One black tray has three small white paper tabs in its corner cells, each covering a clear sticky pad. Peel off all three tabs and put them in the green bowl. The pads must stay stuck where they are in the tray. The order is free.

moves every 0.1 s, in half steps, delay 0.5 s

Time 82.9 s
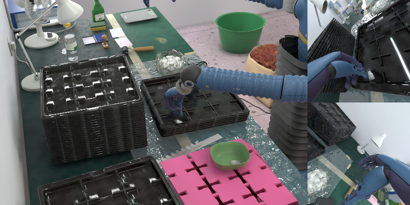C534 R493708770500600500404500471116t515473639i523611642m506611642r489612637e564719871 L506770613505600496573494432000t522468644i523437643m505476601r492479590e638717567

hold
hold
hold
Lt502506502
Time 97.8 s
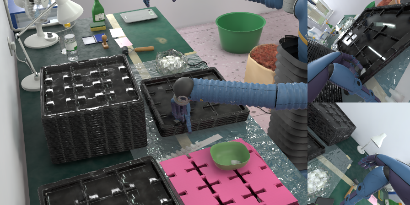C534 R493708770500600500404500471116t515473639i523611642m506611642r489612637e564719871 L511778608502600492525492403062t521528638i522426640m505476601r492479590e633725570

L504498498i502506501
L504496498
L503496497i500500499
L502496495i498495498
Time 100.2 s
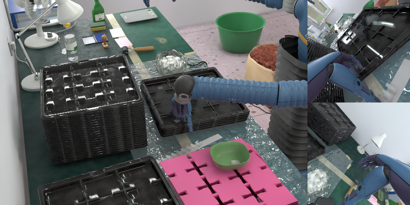C534 R493708770500600500404500471116t515473639i523611642m506611642r489612637e564719871 L512775605503599488525488404061t521528639i523428642m505476601r492479590e633721570

hold
hold
hold
hold
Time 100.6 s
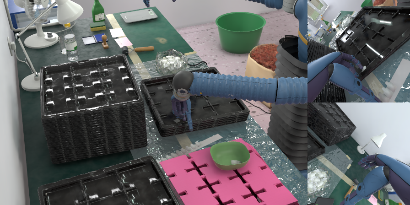C534 R493708770500600500404500471116t515473639i523611642m506611642r489612637e564719871 L512773604504599484524484404061t521528639i523428642m505476601r492479590e632720570

hold
hold
hold
hold
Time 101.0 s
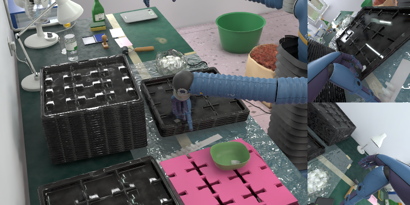C534 R493708770500600500404500471116t515473639i523611642m506611642r489612637e564719871 L512773604504599484524484404061t521528639i523428642m505476601r492479590e632720570

hold
hold
hold
hold
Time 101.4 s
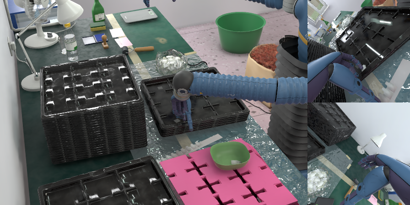C534 R493708770500600500404500471116t515473639i523611642m506611642r489612637e564719871 L512773604504599484524484404061t521528639i523428642m505476601r492479590e632720570

hold
hold
hold
hold
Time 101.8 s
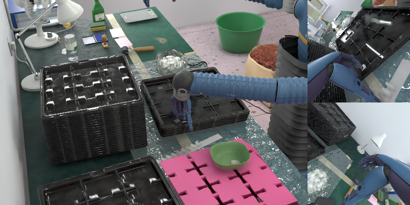C534 R493708770500600500404500471116t515473639i523611642m506611642r489612637e564719871 L512773604504599484524484404061t521528639i523428642m505476601r492479590e632720570

hold
hold
hold
hold
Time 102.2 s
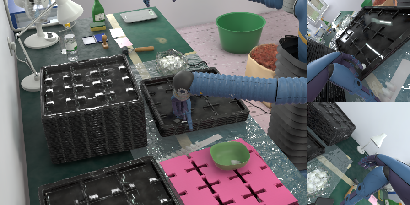C534 R493708770500600500404500471116t515473639i523611642m506611642r489612637e564719871 L512773604504599484524484404061t521528639i523428642m505476601r492479590e632720570

hold
hold
hold
hold
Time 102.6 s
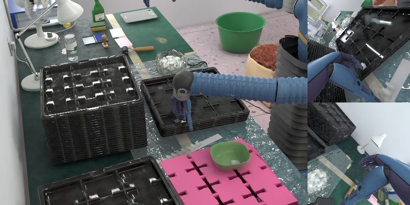C534 R493708770500600500404500471116t515473639i523611642m506611642r489612637e564719871 L512773604504599484524484404061t521528639i523428642m505476601r492479590e632720570

hold
L501498506503500501500
L499498512505500502500
L497502519507500501500
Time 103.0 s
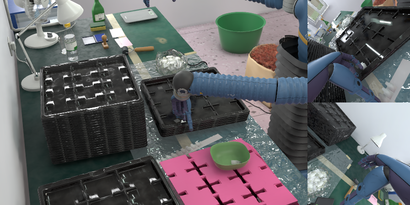C534 R493708770500600500404500471116t515473639i523611642m506611642r489612637e564719871 L512773604504599484524484404061t521528639i523428642m505476601r492479590e632720570

L498504525507500501500
L497508528508500503500
L497512523508500503500
L498514516
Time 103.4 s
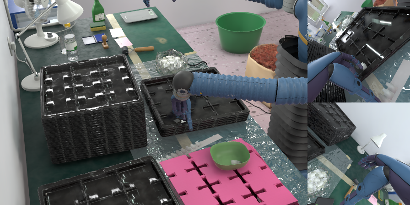C534 R493708770500600500404500471116t515473639i523611642m506611642r489612637e564719871 L511773606504599486524486404061t521528639i523428642m505476601r492479590e632720570

L500512509
L502506504
L503502501
Le492498506
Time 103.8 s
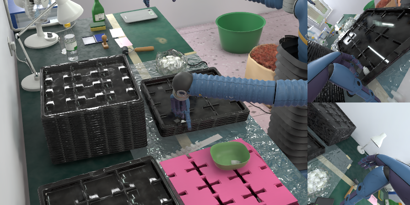C534 R493708770500600500404500471116t515473639i523611642m506611642r489612637e564719871 L510776611502600491525491404061t521528639i523428642m505476601r492479590e632723571

L504500498
L503498497
L502498495i501499501
L502498495i501499501
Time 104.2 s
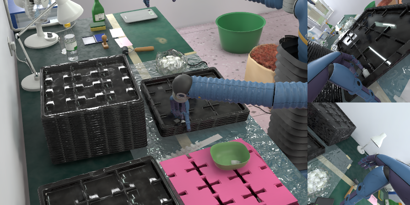C534 R493708770500600500404500471116t515473639i523611642m506611642r489612637e564719871 L510778613502600492525492403061t521528639i523428642m505476601r492479590e631725571

L504500494
L504500494
L504500494i499502500
L504500494i499503499
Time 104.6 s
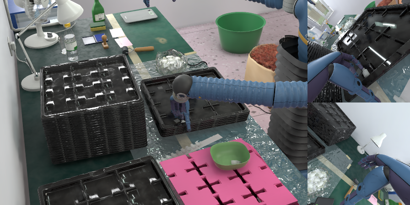C534 R493708770500600500404500471116t515473639i523611642m506611642r489612637e564719871 L510778612502600492525492403061t521528639i523428642m505476601r492479590e631724571

L506500493i498504499
L506498493i499503499
L505498491
L503498492i500499500
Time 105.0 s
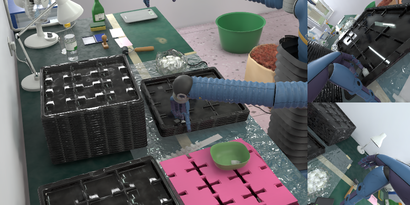C534 R493708770500600500404500471116t515473639i523611642m506611642r489612637e564719871 L510778611502600492525492403061t521528639i524427643m505476601r492479590e632724571

L503496492i501496501
L504496494i502494502
L506496493i503493502
L506496493i503495501
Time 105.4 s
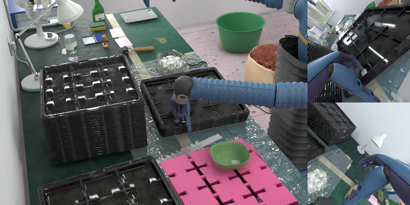C534 R493708770500600500404500471116t515473639i523611642m506611642r489612637e564719871 L511778610502600492525492403059t521528639i522431641m505476601r492479590e632724570

L503496492i502497500
L503496492i500502499
L504496494i497507499
L504494494i496510498
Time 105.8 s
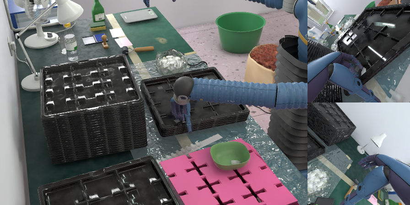C534 R493708770500600500404500471116t515473639i523611642m506611642r489612637e564719871 L511778609502600492525492403062t521528638i524426643m505476601r492479590e633724570

L503494492i498504499
L503494492i500499500
L504496494
L504494494
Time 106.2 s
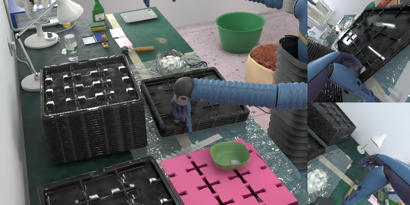C534 R493708770500600500404500471116t515473639i523611642m506611642r489612637e564719871 L511778607502600492525492403062t521528638i524426642m505476601r492479590e633724570

L504494494
L504494494i500499500
L504496494
hold
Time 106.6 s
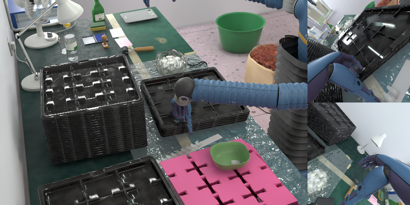C534 R493708770500600500404500471116t515473639i523611642m506611642r489612637e564719871 L512777606502600492525492403060t521528639i523429642m505476601r492479590e634724569

hold
Li501500501
Li501501501
hold
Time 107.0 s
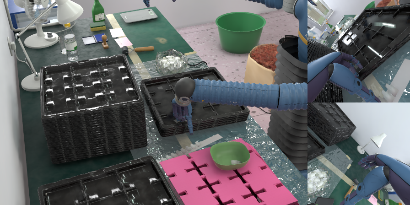C534 R493708770500600500404500471116t515473639i523611642m506611642r489612637e564719871 L512777604502600492525492403061t521528639i523428642m505476601r492479590e634724569

Li500501499
Li499501499
Li498501498
hold
Li499500500
Li501499501
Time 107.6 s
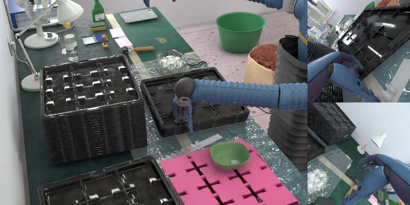C534 R493708770500600500404500471116t515473639i523611642m506611642r489612637e564719871 L512777604502600492525492403061t521528639i524428643m505476601r492479590e634724569

Li502499502
L504496498i501500501
hold
L503494497i500501499
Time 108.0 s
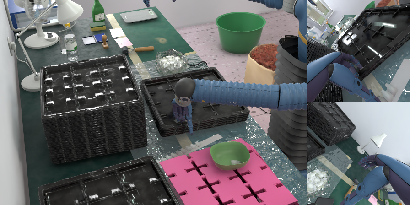C534 R493708770500600500404500471116t515473639i523611642m506611642r489612637e564719871 L512777604502600492525492403060t521528639i522428641m505476601r492479590e634724569

L503494497i500502499
L503492497i500503498
Li499504499
Li499504499
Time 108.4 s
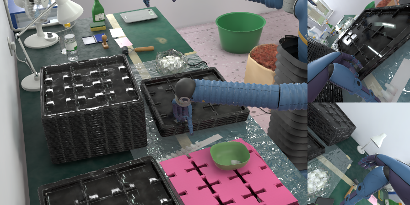C534 R493708770500600500404500471116t515473639i523611642m506611642r489612637e564719871 L512777604502600492525492403061t521528639i523427643m505476601r492479590e634724569

Li499504500
hold
Li500504501
Li500503501
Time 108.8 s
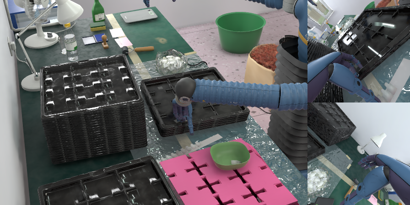C534 R493708770500600500404500471116t515473639i523611642m506611642r489612637e564719871 L512776604502600492525492403061t521528639i523428641m505476601r492479590e635724569

Li501503501
Li501502500
Li501502498
L504498498i500501497
Li499500497
Li498501498
L503492501493500499500i498501500
L502490504485500496500i498502502e478478514
L500488504481500496500i499505502
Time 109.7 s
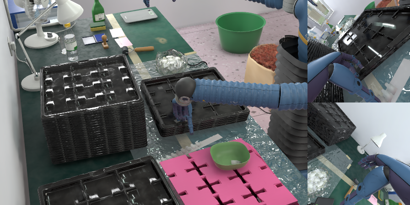C534 R493708770500600500404500471116t515473639i523611642m506611642r489612637e564719871 L512776604502600492525492403061t521528639i524428642m505476601r492479590e635724569

L502488504481500496500i500506502
L503488503482500495500i502506502
L501490502482500495500i503506500
L501490502483500497500i503506498
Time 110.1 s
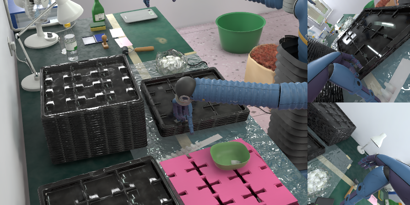C534 R493708770500600500404500471116t515473639i523611642m506611642r489612637e564719871 L512776604503599487525487404061t521528639i522427641m505476601r492479590e634722569

L503492501483500497500i502501498
L504492498i500497498
Li497496497
Li495496497
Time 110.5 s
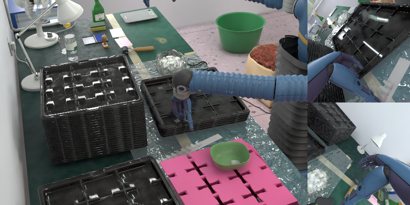C534 R493708770500600500404500471116t515473639i523611642m506611642r489612637e564719871 L512774604507596474524473407061t521528639i524428645m505476601r492479590e631717572

L502498499i496499499
Li500502501
hold
Li502503501
